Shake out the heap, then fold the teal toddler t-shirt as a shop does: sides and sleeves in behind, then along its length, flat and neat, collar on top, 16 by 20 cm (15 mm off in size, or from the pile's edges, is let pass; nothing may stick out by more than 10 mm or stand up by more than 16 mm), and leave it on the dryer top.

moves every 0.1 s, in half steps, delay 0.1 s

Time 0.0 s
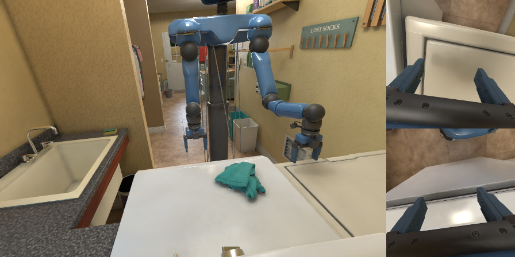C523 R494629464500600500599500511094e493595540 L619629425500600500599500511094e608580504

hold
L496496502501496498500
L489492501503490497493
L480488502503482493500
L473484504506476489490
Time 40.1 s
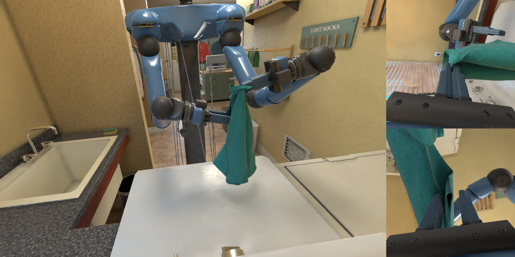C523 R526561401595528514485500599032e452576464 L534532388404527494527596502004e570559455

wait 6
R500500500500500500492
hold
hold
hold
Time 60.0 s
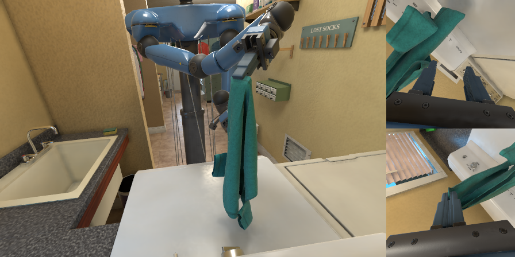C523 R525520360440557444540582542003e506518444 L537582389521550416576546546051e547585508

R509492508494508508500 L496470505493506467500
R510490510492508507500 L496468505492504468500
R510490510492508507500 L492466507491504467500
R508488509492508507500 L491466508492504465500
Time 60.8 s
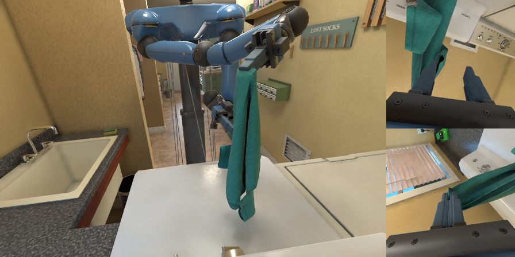C523 R529516364428545446535589528003e511506446 L535568392534526410593507537051e546586510

R500496503496502502500 L497488503496500492500
L499496502
L497500500500500500500
hold
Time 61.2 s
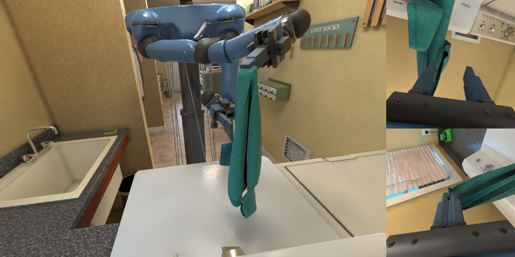C523 R529515365427542446534591525003e512505447 L534565393536520409593500537051e547586511

hold
hold
hold
hold
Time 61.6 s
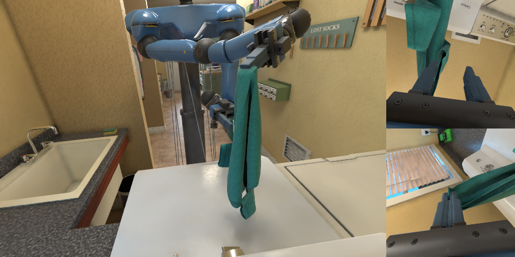C523 R529515364427542446534591525003e512505446 L534565392536521409593500536051e546586511

hold
hold
hold
hold
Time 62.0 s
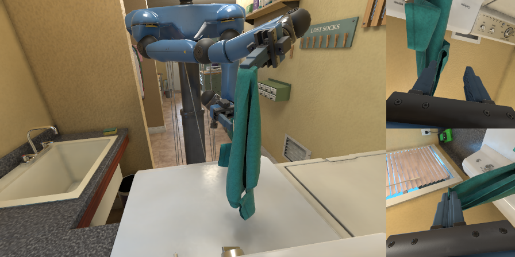C523 R529515364427542446534591525003e512505446 L534565392536521409593500536051e546586511

hold
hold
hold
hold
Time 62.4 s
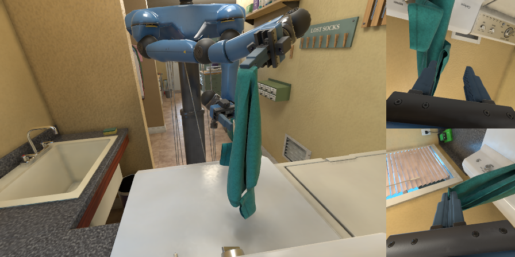C523 R529515365427542446534591525003e512505446 L534565392536521409593500536051e546586511

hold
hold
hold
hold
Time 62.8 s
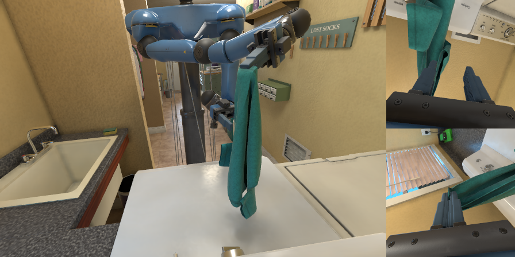C523 R529515364427542446534591525003e512505446 L534565392536521409593500536051e546586511

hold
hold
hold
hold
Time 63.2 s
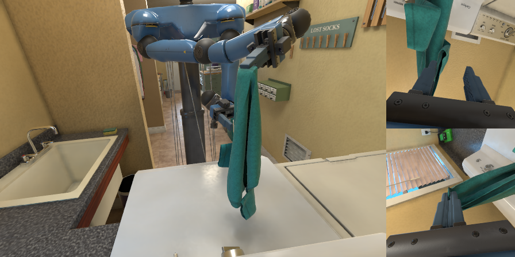C523 R529515364427542446534591525003e512505446 L534565392536521409593500536051e546586511

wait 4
L497500488500498500500
L494500475503496500500
L493500464504494501500
L494500457503492503500
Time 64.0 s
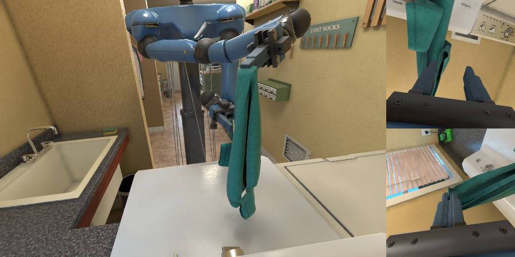C523 R529515365427542446534591525003e512505446 L533565390537521409593500538051e545585508

L498500455503492503500
L501502457506494502500
L505502458504496501500
L510504459502496501500
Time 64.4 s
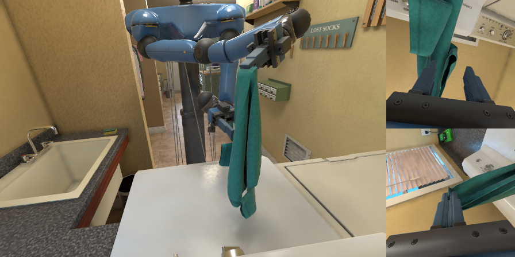C523 R529515364427542446534591525003e512505446 L532566380542525412590500543051e540583497

L516508461
L520510462
L518510471
L515508481
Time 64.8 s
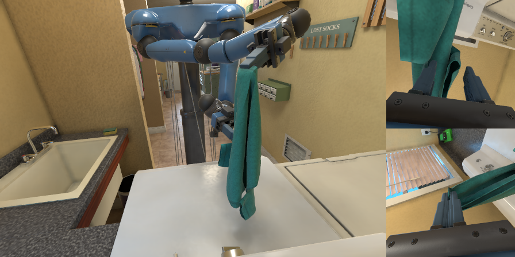C523 R529515365427542446534591525003e512505446 L536567371543526413589500545051e539582491

L508504491
hold
hold
hold
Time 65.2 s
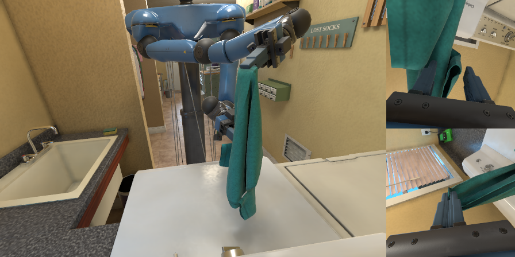C523 R529515364427542446534591525003e512505446 L538569368543526413590500545051e539581489

hold
hold
hold
hold
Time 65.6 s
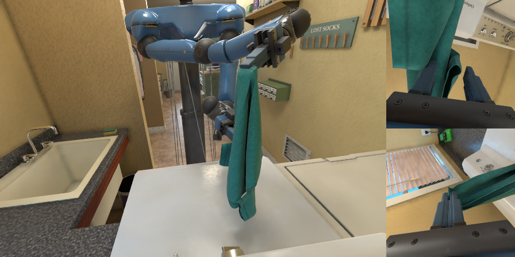C523 R529515365427542446534591525003e512505446 L537569368543526413590500544051e539581489

hold
hold
hold
hold
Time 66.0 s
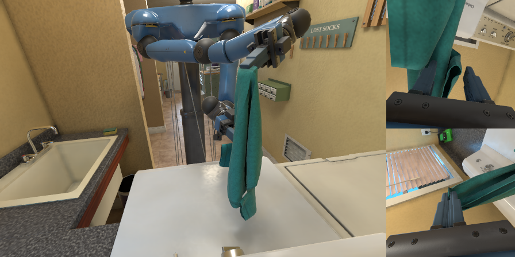C523 R529515364427542446534591525003e512505446 L538569368543526413590500544051e539581489

hold
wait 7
L500498503500500500491
L500498503500500500483
L500500503
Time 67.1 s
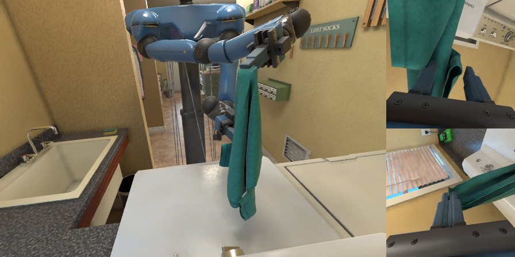C523 R529515364427542446534591525003e512505446 L538569368543526413590500544051e539581489

L502500504500500500474
L502498504
L503498503500500500483
L503498503
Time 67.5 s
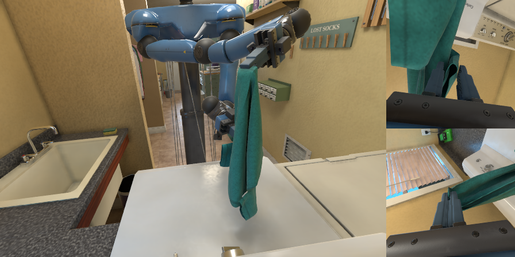C523 R529515364427542446534591525003e512505446 L538569369543526413590500544025e539581490

L502498504500500500492
hold
L500500503500500500495
L502500504
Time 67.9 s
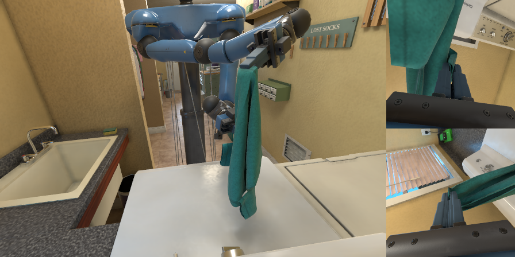C523 R529515364427542446534591525003e512505446 L538568369543526413590501544008e540582490

hold
L502498501
hold
L500498500500500500490
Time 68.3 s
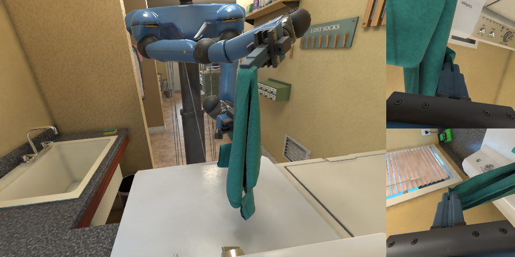C523 R529515365427542446534591525003e512505446 L539568370543526413590500544003e540582491

hold
hold
hold
hold
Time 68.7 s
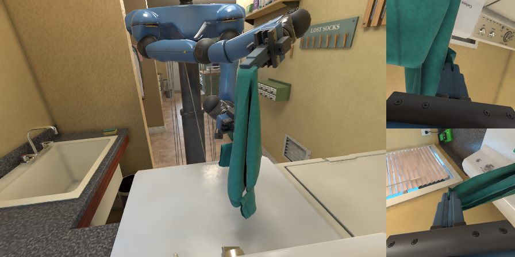C523 R529515364427542446534591525003e512505446 L539568370543526413590500544003e540582491

hold
hold
R495500496 L494500498500508497500
R491502492499498502500 L491500492501516496500
R484502487499494502500 L486500489502524494500
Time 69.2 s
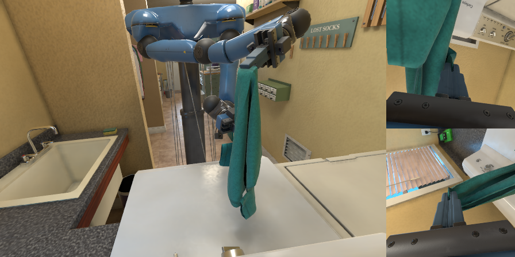C523 R529515364427542446534591525003e511505446 L538568370541526412591500542003e540582491

R478504485499494502500 L483500486502530491500
R474504484497494503500 L483500486502534491500
R473504486497494503500 L483500486502534491500
R469504488497494503500 L483500489502534491500
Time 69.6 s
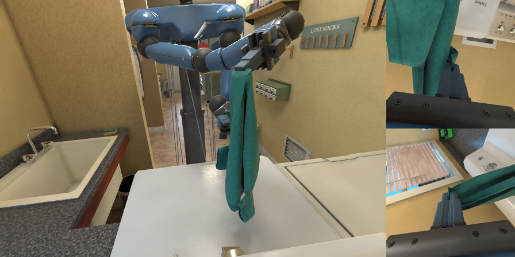C523 R525516361429541443532591526003e509514446 L535569367523525406597494522003e542583493

R465504490499494502500 L486500492502532491500
R463504491499490502500 L491496492501528486500
R461506492499484502500 L493494492500524477500
R456508491500482500500 L493492492501522473500
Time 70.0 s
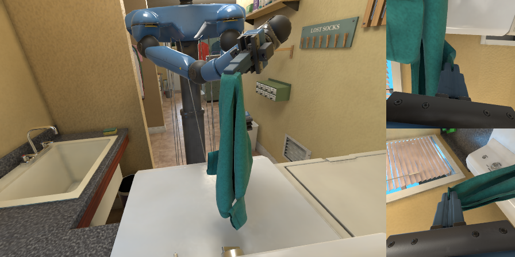C523 R517517359432540438529592527003e504526445 L532569364503525403599486499003e545583494

R452506490500482500500 L493490492501520473500
R452506490500482500500 L495488493500520472500
R452506492500482500500 L495486496501520470500
R455506495500480500500 L500482500503516471500
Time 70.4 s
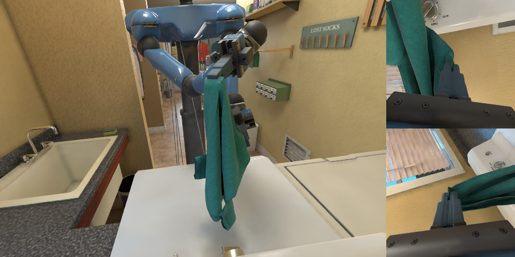C523 R507519356442540429525592531003e496540447 L531567363493526404593466484003e546583492

R460506496503478500500 L503476503504512470500
R460506502504476498500 L508468506503508467500
R461504507504476498500 L512462510503506467500
R463504508503476500500 L514456511503506467500
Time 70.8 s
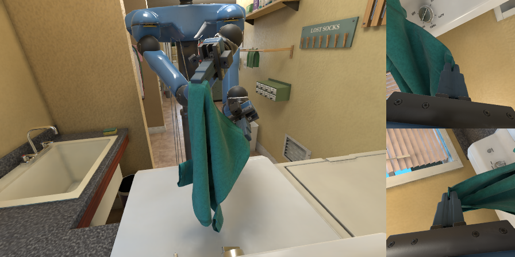C523 R498521356455542421521591537003e487550448 L532561363490530405580446474003e546582489

R465504508504474498500 L515450510503506467500
R470504509504474498500 L514448508503506467500
R475504508504476498500 L511450506503508467500
R479502507503478500500 L507452503506506467500
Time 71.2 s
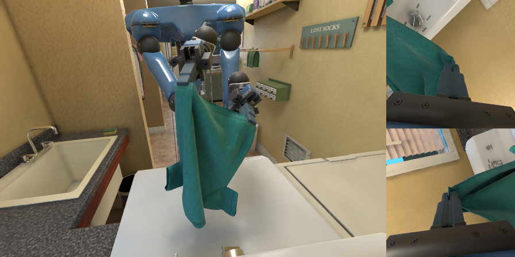C523 R490522358472545415514589542003e479557449 L535551365493534406562428469003e546580483

R483500505503478500500 L506452502508506468500
R485502503503478500500 L503452503509506469500
R485502503503478500500 L504450501511506468500
R488502503504478501500 L503450500511506468500
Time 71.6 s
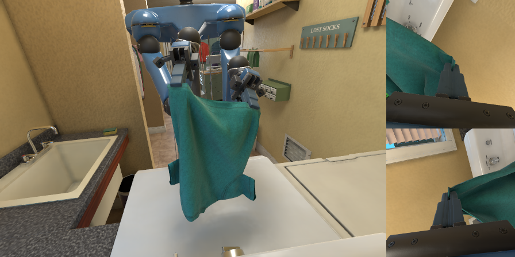C523 R487522359487547413507588546003e472561450 L536540366498540408541417463003e544575474

R489500504504478501500 L503450500511504468500
R492500504503478500500 L503448500512504469500
R496500502503480500500 L503448500511506470500
R499500502503484500500 L503456500507504475500
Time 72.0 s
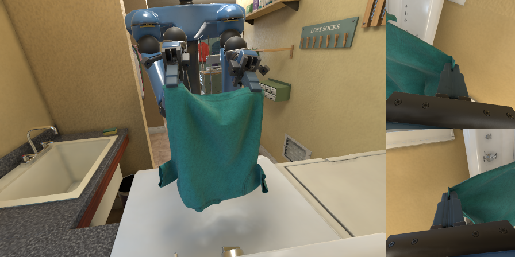C523 R484523359501549413499587549003e467562449 L537529365505547412519413454003e541567462

R500500503501488498500 L503470500505502484500
L502486501503502493500
hold
hold
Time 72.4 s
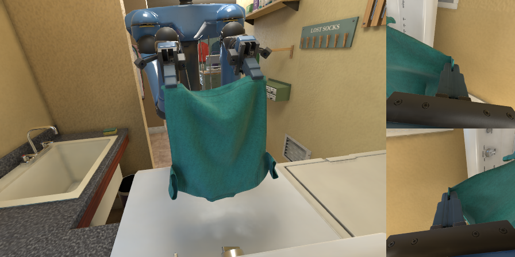C523 R484523360510550414495587550003e464563448 L537523365509550414506414450003e539562456

hold
hold
hold
hold
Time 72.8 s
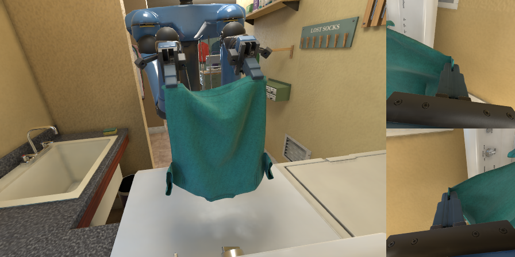C523 R484523360510550414495587550003e464563448 L538523365509550414506413450003e539562456

hold
hold
hold
hold
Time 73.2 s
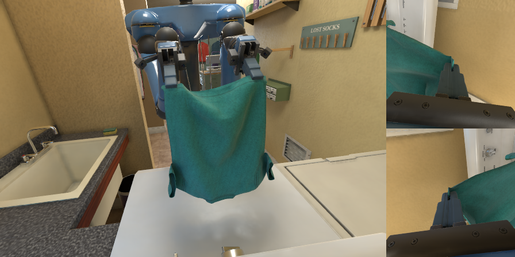C523 R484523360510550414495587550003e464563448 L537523365509550414506413450003e539562456

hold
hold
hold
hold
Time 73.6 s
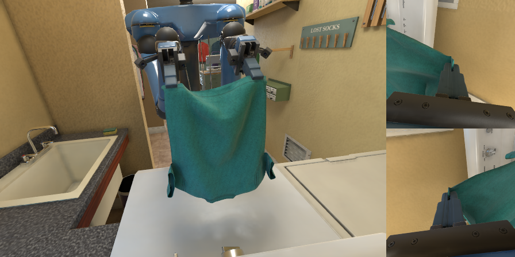C523 R484523360510550414495587550003e464563448 L538523365509550414506413450003e539562456

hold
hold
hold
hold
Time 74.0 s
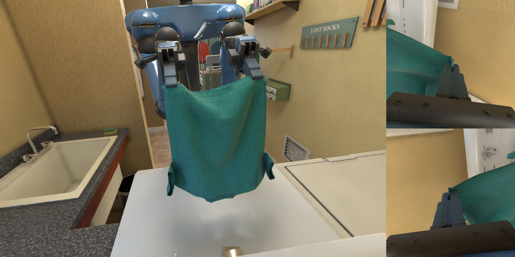C523 R484523360510550414495587550003e464563448 L537523365509550414506413450003e539562456

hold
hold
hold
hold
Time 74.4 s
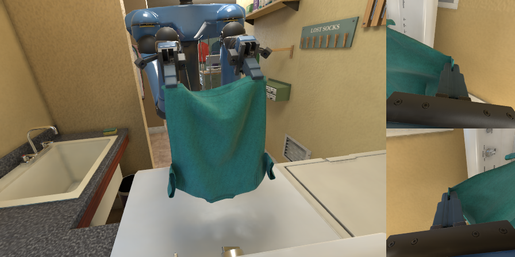C523 R484523360510550414495587550003e464563448 L537523365509550414506413450003e539562456

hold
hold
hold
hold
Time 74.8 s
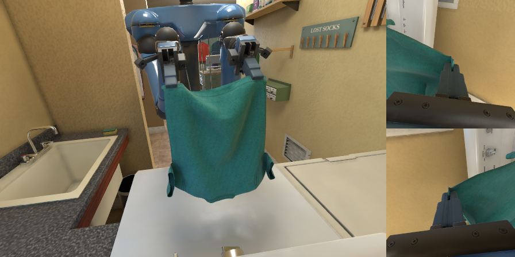C523 R484523360510550414495587550003e464563448 L537523365509550414506413450003e539562456

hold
R496494499 L504494501
R491488498 L507488501498500499500
R490484500497500500500 L509482502496500499500
R493468499490500500500 L507466501488500498500
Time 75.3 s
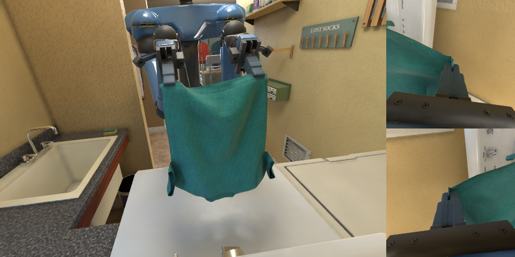C523 R483521359509550414495587549003e464562447 L538521365509549414506413451003e539562455

R498408490471500497500 L506408492471500495500
R502376488463500496500 L504378488464500494500
R501504508504500501500 L498504509504500501500
R497630526542500505500 L497630526542500505500
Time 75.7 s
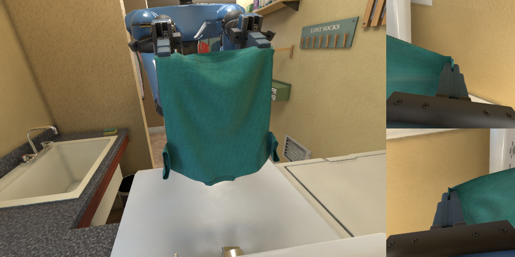C523 R482505358510534407496594534003e465558443 L540505364510534407504406466003e539558451

R499530504507500501500 L499530504507500501500
R502386478464500497500 L502386481464500497500
R500474497494500501500 L498474499496500499500
R497616523537500504500 L497616523537500504500
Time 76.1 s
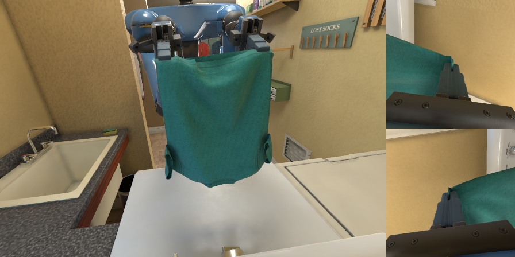C523 R482506358510536407496593535003e465558443 L540505364510535407504406465003e539558452

R501526506507500501500 L499526504507500501500
R503382480463500496500 L503382480463500496500
R502464488490500500500 L502462488488500498500
R498618509537500504500 L498616509536500503500
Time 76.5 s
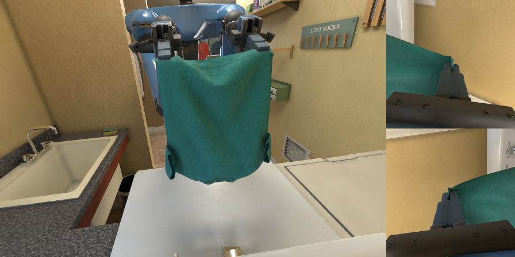C523 R482505358510535407496594535003e465558443 L539505364510535407504406466003e539558452

R497620513536500503500 L498620512537500504500
R498544506514500501500 L501546506
hold
hold
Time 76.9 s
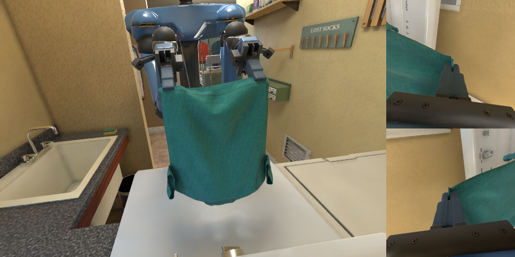C523 R482524359509553416494585552003e463562447 L539524365509552415506415448003e540562455

R500498503
hold
hold
hold
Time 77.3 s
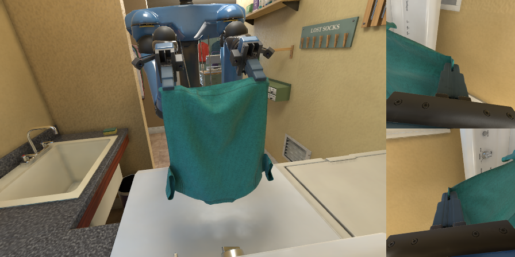C523 R482524359509553416494585553003e463562447 L539524366509553415506415448003e540562455

hold
hold
hold
hold
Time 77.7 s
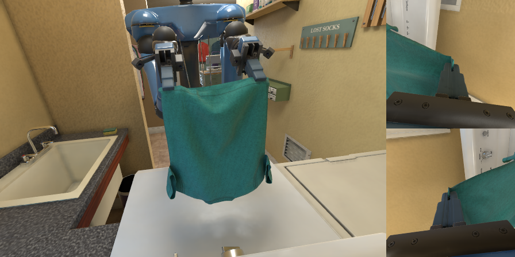C523 R482524359509553416494585553003e463562447 L539524365509553415506415448003e540562455

hold
hold
hold
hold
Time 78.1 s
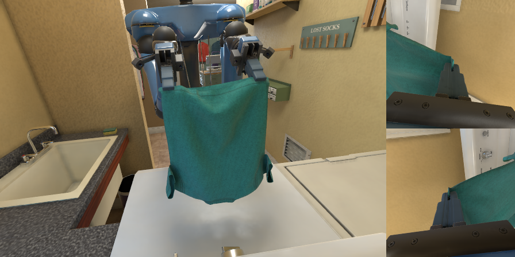C523 R482524359509553416494585553003e463562447 L539524366509552415506415448003e540562455

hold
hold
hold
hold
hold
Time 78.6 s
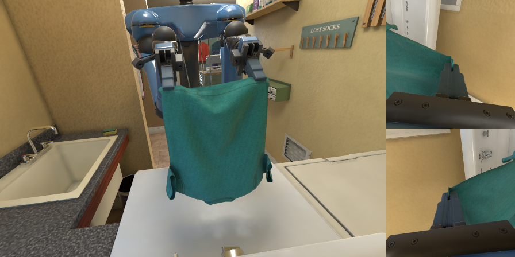C523 R482524359509553416494585553003e463562447 L539524366509552415506415448003e540562455

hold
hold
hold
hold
R501502493 L501502493
